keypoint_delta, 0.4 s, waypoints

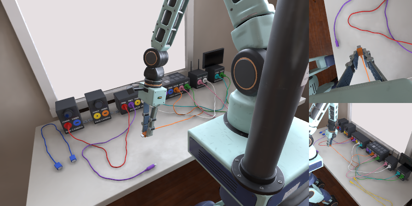R -70 442 563, -21 97 -14, -58 -1 81, 19. Base. Camera 1303, -5 50 87, 100 10 0

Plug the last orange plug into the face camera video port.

R435474520469499541510499518
